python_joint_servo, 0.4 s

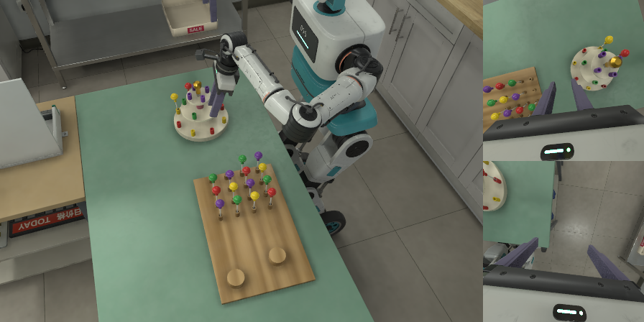R joints 111 79 -87 107 -78 112 -150, 370 -420 232, 0 0 -100, 0 -100 0, 128. L joints 96 33 -77 105 85 -96 63, 491 107 208, 27 -7 -96, -14 -99 3, 40. Torso joints 321. Base. Camera 676 1048 1148, -18 -59 -79, -96 29 0
right.servo_j([1.945, 1.386, -1.515, 1.870, -1.369, 1.952, -2.616])
right.gripper.move(0.128)
left.servo_j([1.676, 0.584, -1.344, 1.830, 1.487, -1.670, 1.094])
left.gripper.move(0.040)
torso.move(0.321)
base.move(0.000, 0.000, 0.000)

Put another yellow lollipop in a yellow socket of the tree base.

left.servo_j([1.667, 0.703, -1.347, 1.966, 1.485, -1.747, 1.395])
